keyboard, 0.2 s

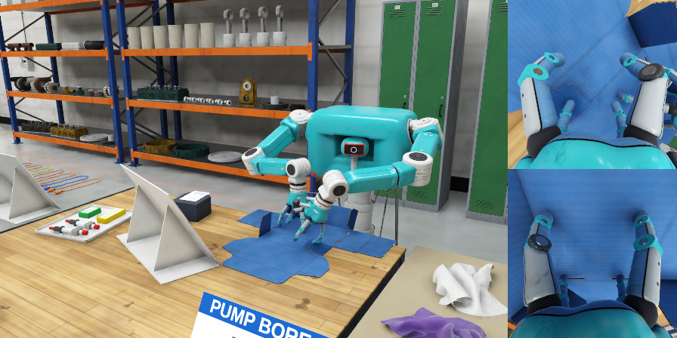R 153 641 1559, 1 100 0, -98 0 -17, 126, tips 0 -72 123, 73 0 123, 0 72 123, -73 0 123. L 150 605 1394, -46 85 24, -76 -52 39, 95, tips 0 56 123, 55 0 123, 0 -52 123, -56 0 123. Base. Camera 1454, -1 26 96, 100 2 0

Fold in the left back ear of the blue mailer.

L> a1 r2 z3 middle 0 -1 0
